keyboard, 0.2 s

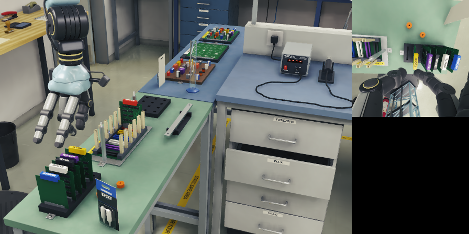R -271 549 1011, -3 100 -6, -33 -7 -94, 15, tips 0 -20 176, 30 124 157, 0 18 178, -30 125 157. Camera 1470, 0 46 89, 100 0 0

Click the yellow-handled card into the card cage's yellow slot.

> a7 f13 s13
